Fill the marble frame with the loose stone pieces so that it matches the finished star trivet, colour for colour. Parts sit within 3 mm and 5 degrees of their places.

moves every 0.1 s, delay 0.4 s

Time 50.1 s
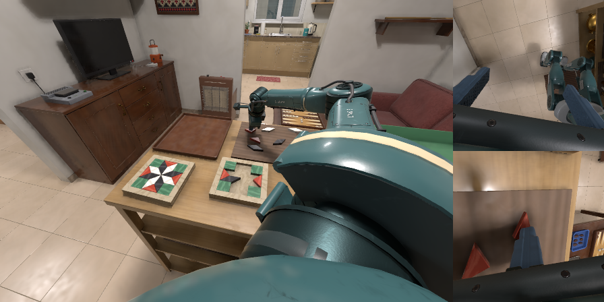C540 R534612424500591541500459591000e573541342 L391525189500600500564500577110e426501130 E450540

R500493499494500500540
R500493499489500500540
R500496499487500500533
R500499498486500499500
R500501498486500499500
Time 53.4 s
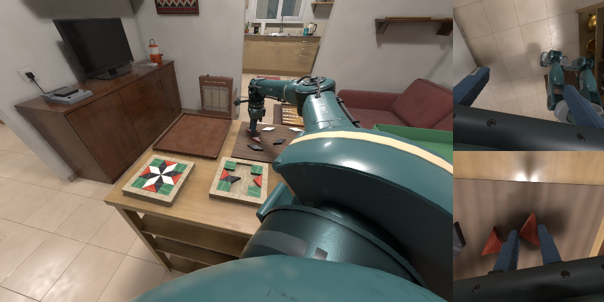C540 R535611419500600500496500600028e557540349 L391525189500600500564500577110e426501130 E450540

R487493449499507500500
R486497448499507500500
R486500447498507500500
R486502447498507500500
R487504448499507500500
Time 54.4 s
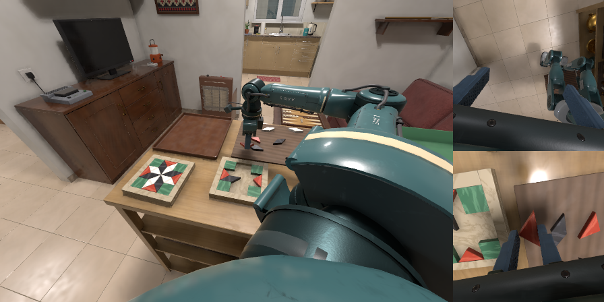C540 R523602375501600501516499599028e585542334 L391525189500600500564500577110e426501130 E450540

R499506496
R500503499
hold
hold
hold
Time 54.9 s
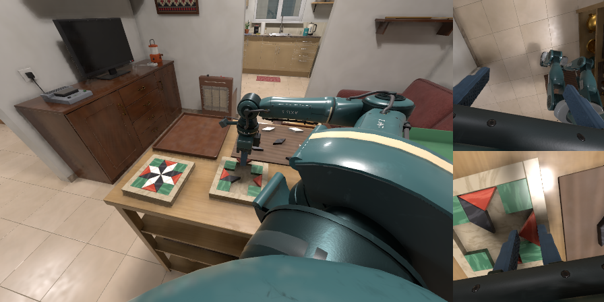C540 R519607360500600500523500597028e587544332 L391525189500600500564500577110e426501130 E450540

R501502500
R501504500500501500500
R501505500
R500505500
R500505500
R500504500
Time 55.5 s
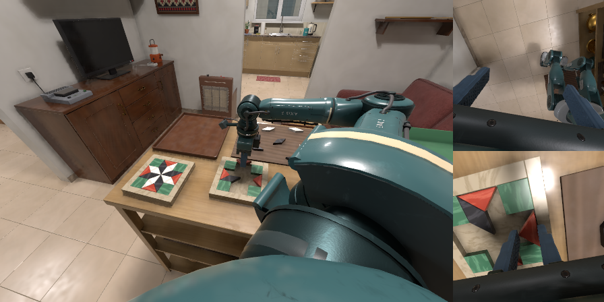C540 R519608359500600499523500597028e587544332 L391525189500600500564500577110e426501130 E450540

R500503500
R500502501
hold
hold
R500500500501500500515
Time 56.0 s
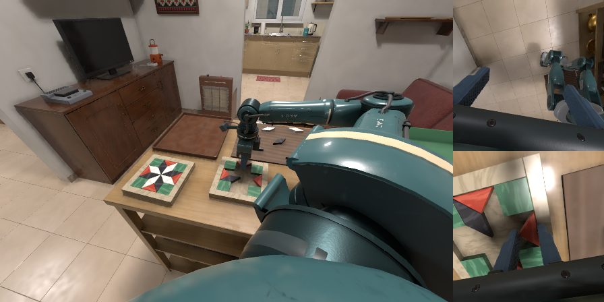C540 R519610359501600499524500597028e587544332 L391525189500600500564500577110e426501130 E450540

R500500500501500500509
hold
hold
hold
hold
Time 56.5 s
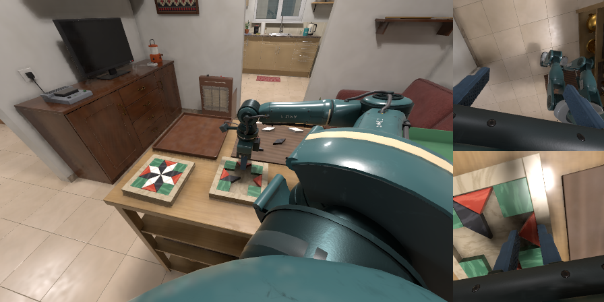C540 R519611359500600500524500597032e587544332 L391525189500600500564500577110e426501130 E450540

R501497500
R501492501500500500506
R503488507500502500500
R506487515500504500500
R511487527500508500500
R515489537500511500500
R518492544500512500500
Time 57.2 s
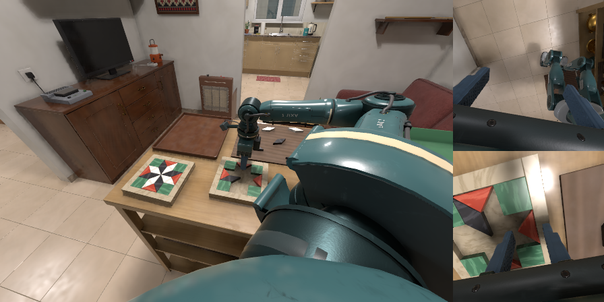C540 R519609360500600500524500597042e587544331 L391525189500600500564500577110e426501130 E450540

R519495547500513500500
R520499549500514500500
R520503548500514500500
R519507546501513500500
R517510542501512500500
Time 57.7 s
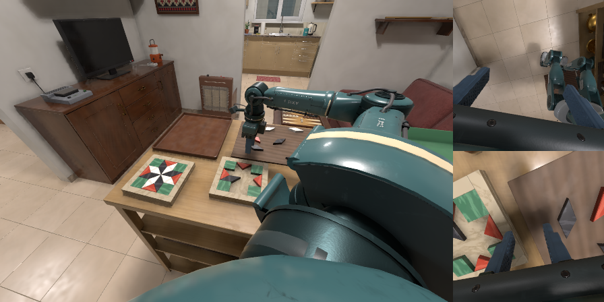C540 R527603378500600500541500591043e587543332 L391525189500600500564500577110e426501130 E450540

R513513532501509500500
R509514522501506499500
R504510511
hold
hold
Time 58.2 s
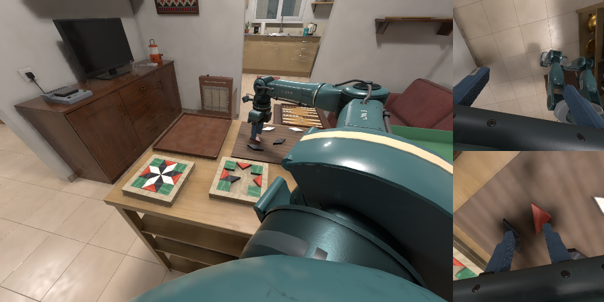C540 R536605399500600499560501580043e578541339 L391525189500600500564500577110e426501130 E450540

hold
R501504500
R501507501
R500508501
R499507500500500501494
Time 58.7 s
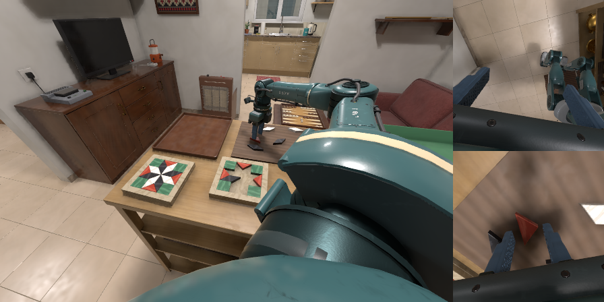C540 R538609405501600500564500577043e575540341 L391525189500600500564500577110e426501130 E450540

R500505499
R501503500500500500500
hold
hold
R499500500500500500483
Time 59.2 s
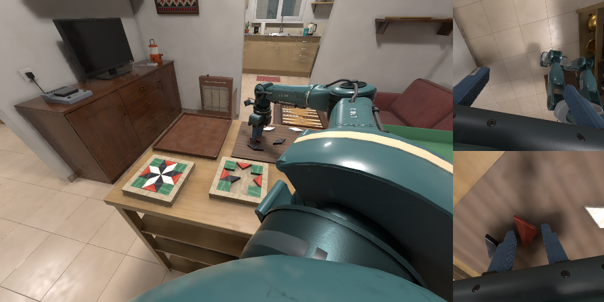C540 R539612405500600500564500577038e574541342 L391525189500600500564500577110e426501130 E450540

hold
R500500500
hold
hold
hold
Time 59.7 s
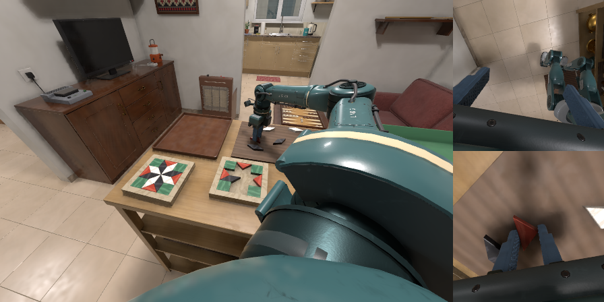C540 R539613405500600500564500577028e574541342 L391525189500600500564500577110e426501130 E450540

R500495500
R500490498
R497484492500498500500
R494480483500497500500
R490481470500495500500
R486484458499493500500
R483489451499491500500
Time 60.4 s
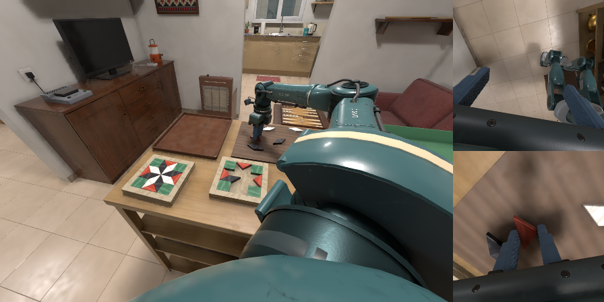C540 R539610404500600500564500577028e575541341 L391525189500600500564500577110e426501130 E450540

R481493448499490500500
R481497446499490500500
R482500445499491500500
R482501445499491500500e508505490
R481501446499490500500
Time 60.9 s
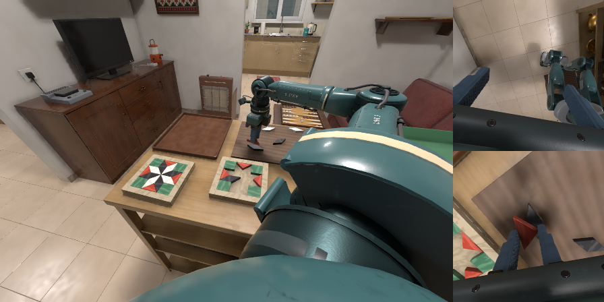C540 R531602385500600501553499584028e584542334 L391525189500600500564500577110e426501130 E450540

R481502446499490500500
R482504446498491500500
R482507448499491500500
R483510453499491500500
R487512463499493500500
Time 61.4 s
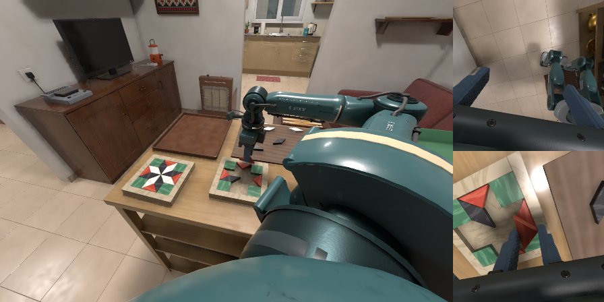C540 R521601357500600501538499593028e590543329 L391525189500600500564500577110e426501130 E450540

R492512476499496500500
R496510488
R498506496
hold
hold
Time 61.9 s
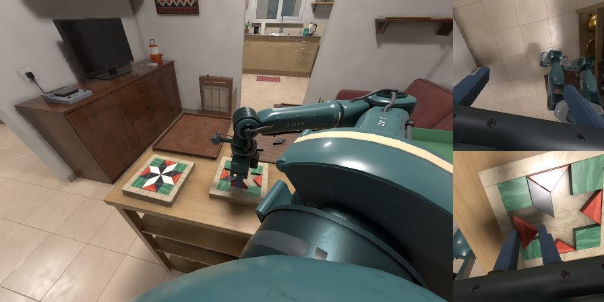C540 R513605335500600501525499597028e588542331 L391525189500600500564500577110e426501130 E450540

hold
R500501501
R500502501500499500500
R500503501
R500504500
R500504500
R500505500
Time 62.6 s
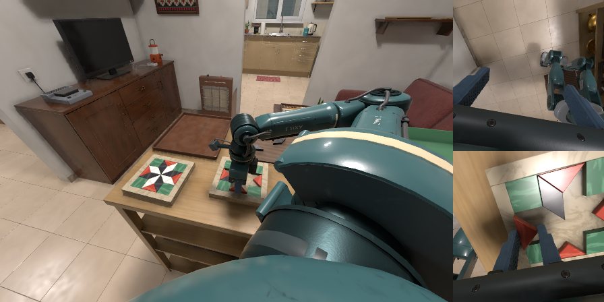C540 R512608332500600500523500597028e586542333 L391525189500600500564500577110e426501130 E450540

R500504499
R500503499
hold
hold
hold
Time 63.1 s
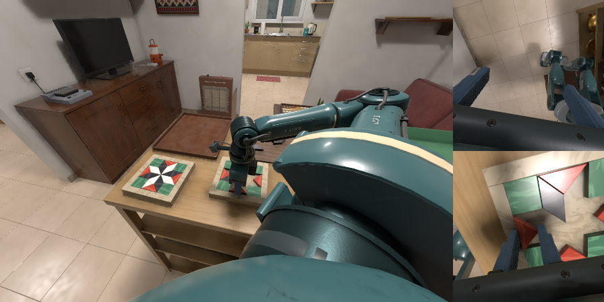C540 R512610332500600500523500597028e586542333 L391525189500600500564500577110e426501130 E450540

R500500500500500500515
R500500500500500500509
hold
hold
hold
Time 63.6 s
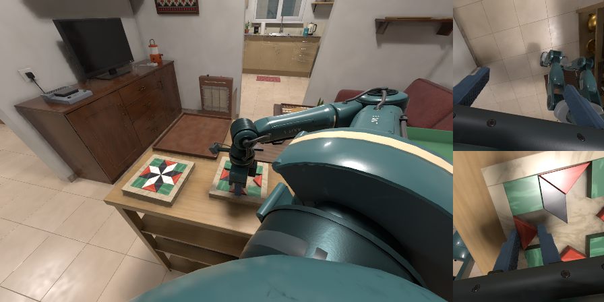C540 R512611332500600500523500597028e586542333 L391525189500600500564500577110e426501130 E450540

hold
R500496500
R501491501500500500506
R504488507501500500500
R507486516502500500500
R513487530502500500500e511505487
R518489541502499500500
R522492549502499500500
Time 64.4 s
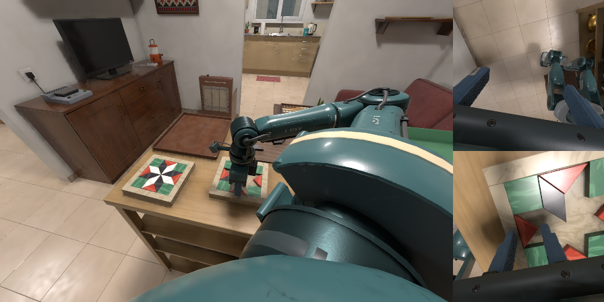C540 R512609332500600500522500597037e586542333 L391525189500600500564500577110e426501130 E450540

R524495551502499499500
R524497552503499499500
R524499552503499499500
R524500553503499499500e498502502
R524500553503499500500
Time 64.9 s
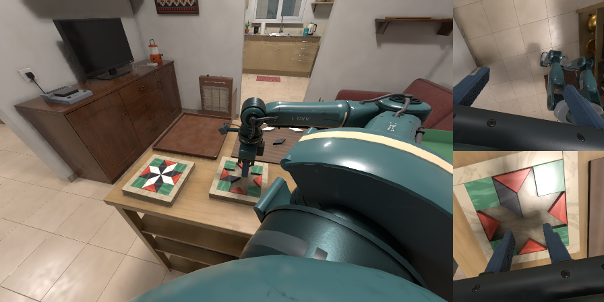C540 R520603349500600503522497598043e592544327 L391525189500600500564500577110e426501130 E450540

R524500553503499500500
R524500553503499499500
R523500553503499499500
R523500553503499499500
R523501553504499499500
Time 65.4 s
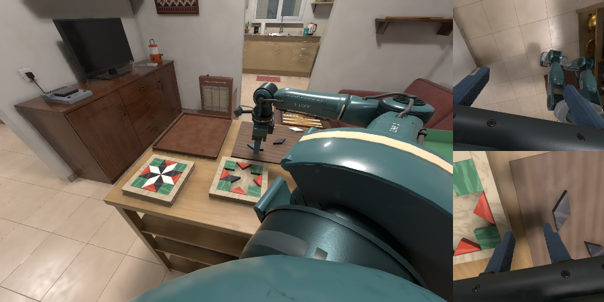C540 R532602374501600506520494598043e592543327 L391525189500600500564500577110e426501130 E450540

R523503552504499499500
R522506550503499499500
R520509546503499499500
R515511536504499499500e473498517
R510512524e480499512
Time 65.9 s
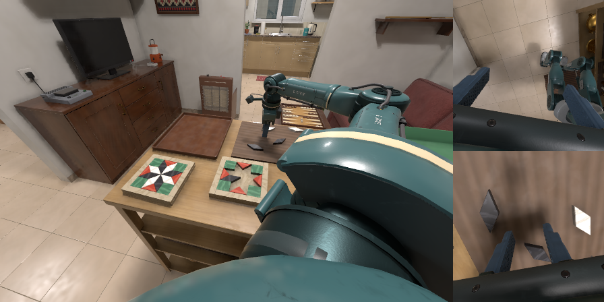C540 R547602404502599511518489598043e584541335 L391525189500600500564500577110e426501130 E450540

R504508512e489500506
R501503505e496500502
R500500501501500500500
hold
hold
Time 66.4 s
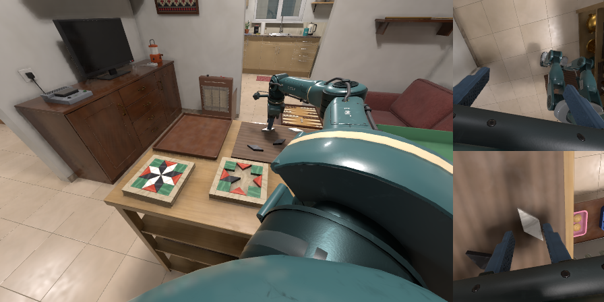C540 R556608425502599514516485598043e570541344 L391525189500600500564500577110e426501130 E450540

R500502503500500500460
R500504505500500500460
R500506504500500500462
R499505501
R500505500
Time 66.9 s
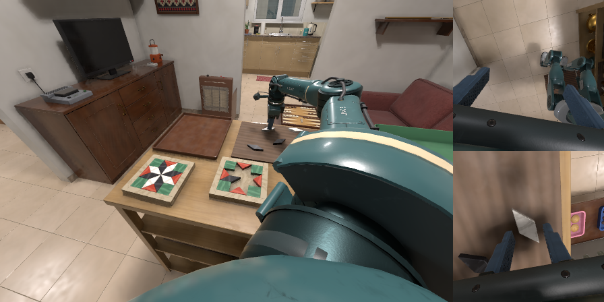C540 R557608426502599516516484597043e569541345 L391525189500600500564500577110e426501130 E450540

R500505500
R500504500
R500503500
R500503500
R500503499
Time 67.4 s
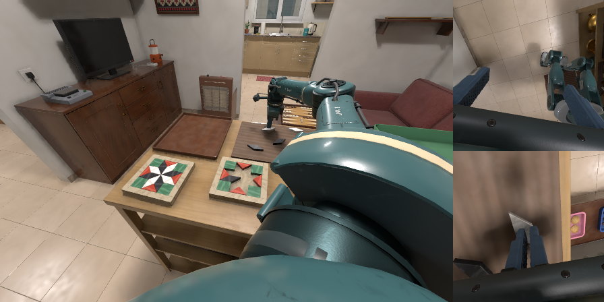C540 R557611427502599515516484597002e566542346 L391525189500600500564500577110e426501130 E450540

R498502497
R496502495
R494502492
R493502489
R493502490
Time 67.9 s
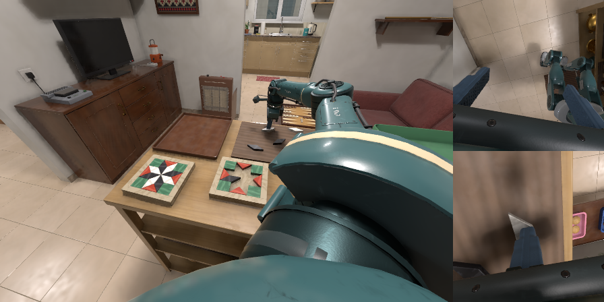C540 R557612427502599516516484597000e566542346 L391525189500600500564500577110e426501130 E450540

R494501493
R496498496
R499494498499500500540
R500492499497500500540
R500493498494500501540
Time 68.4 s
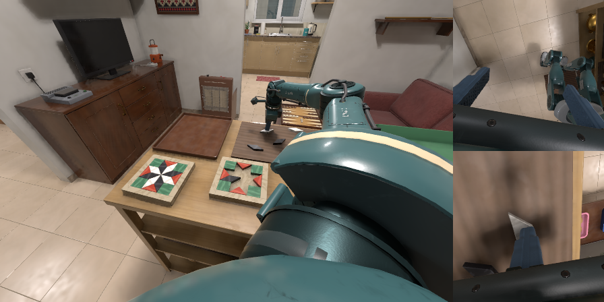C540 R554612423502599516516484597000e571541344 L391525189500600500564500577110e426501130 E450540

R499496498493500501534
R500499498493500501500
R500500498493500501500
R500501498494500501500
R499501499496500500500
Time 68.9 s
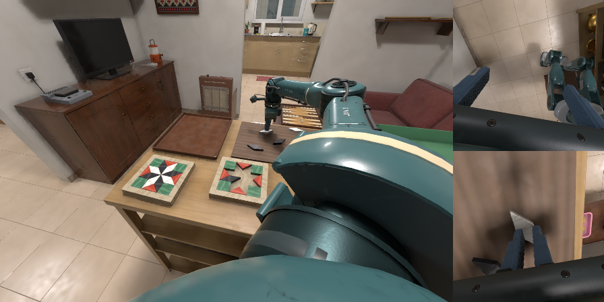C540 R553609422502599511516489598018e570541344 L391525189500600500564500577110e426501130 E450540

hold
R500500500500500500500
hold
hold
R500504501
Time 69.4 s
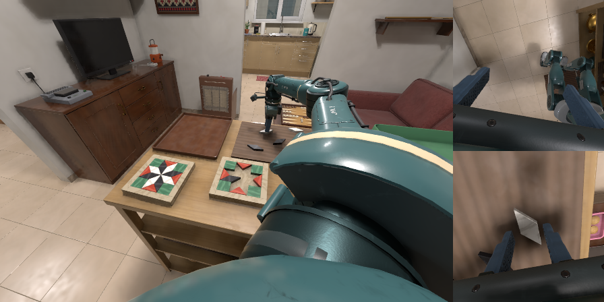C540 R553609421500600500516500599043e563542347 L391525189500600500564500577110e426501130 E450540

R501507501
R500508500
R500507500500501500494
R500505500
R500503500500500500500
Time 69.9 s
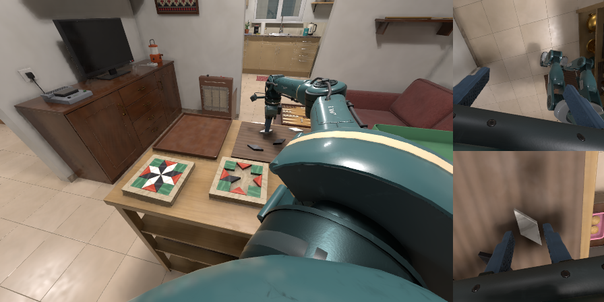C540 R553609421500600500517500599043e562542348 L391525189500600500564500577110e426501130 E450540

hold
hold
R500500500500500500483
hold
hold
